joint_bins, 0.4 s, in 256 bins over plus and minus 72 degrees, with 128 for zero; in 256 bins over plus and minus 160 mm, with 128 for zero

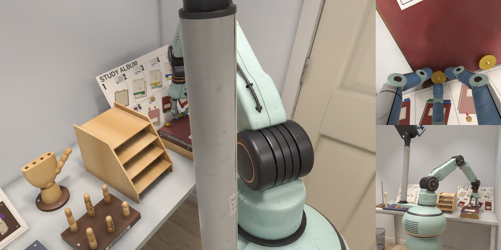R joints 25 46 82 5 45 -79, 508 -249 829, 0 1 -100, 64 77 0, 23, tips 0 -20 147, 18 10 147, -16 9 148. Torso joints 264. Base. Camera -217 412 1482, 58 -57 -59, -69 -72 1

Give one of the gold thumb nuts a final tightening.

128 128 128 128 128 131 9 128 140 121 114 120 119 142 120 118 128 128 128 128
